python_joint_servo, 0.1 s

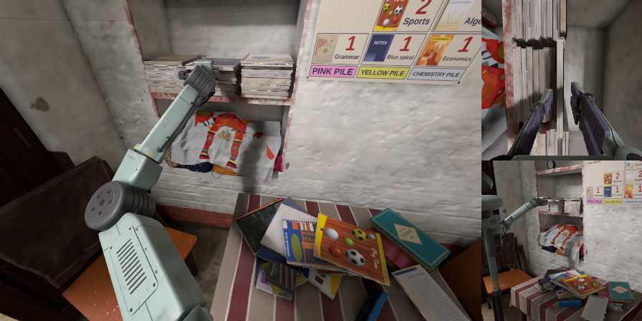R joints -48 91 59 81 -32 -45 46, 1016 125 695, 100 5 0, 0 0 100, 32. Torso joints 620. Base. Head 0 36. Camera 244 0 816, 81 0 -59, 0 -100 0
arm.servo_j([-0.836, 1.592, 1.029, 1.408, -0.561, -0.794, 0.809])
arm.gripper.move(0.032)
torso.move(0.620)
base.move(0.000, 0.000, 0.000)
head.move(-0.001, 0.627)

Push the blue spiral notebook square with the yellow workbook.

arm.servo_j([-0.877, 1.629, 1.039, 1.354, -0.808, -0.704, 0.983])
arm.gripper.move(0.000)
